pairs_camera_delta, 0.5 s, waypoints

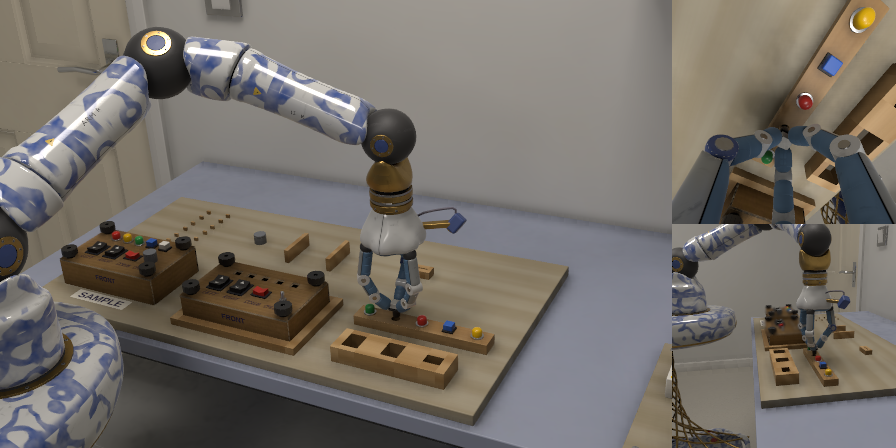R 87 108 1360, 7 90 44, -46 42 -78, 11, tips 0 -11 146, 12 7 146, -13 7 147. Base. Camera 766, -7 -90 -44

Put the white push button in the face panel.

position x=-35 y=-53 z=-12 rotation rx=-1.9 ry=-17.0 rz=-8.6 grip=-11 thumb thumb_x=+0 thumb_y=+5 thumb_z=-2 index index_x=-10 index_y=-3 index_z=-5 middle middle_x=+12 middle_y=-5 middle_z=-6 | base forward=+0 left=+0 turn_left=+0.0
